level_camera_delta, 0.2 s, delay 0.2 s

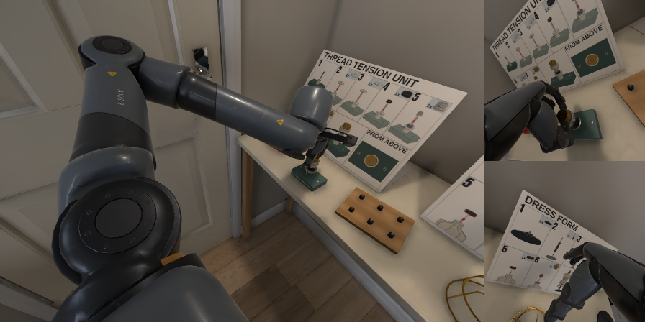R 513 243 155, 0 100 0, 98 0 22, 96, tips 17 -13 122, 29 106 123, 6 107 125, -18 107 121. L 200 394 440, -2 100 -2, -56 -3 -83, 10, tips 17 -27 107, 26 -64 108, 6 -44 69, -13 -40 61. Camera 471, 0 67 74, 100 0 0

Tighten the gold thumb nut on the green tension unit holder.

R500500500 L503500501498584498490t500494498i499507498m500500495r500499496
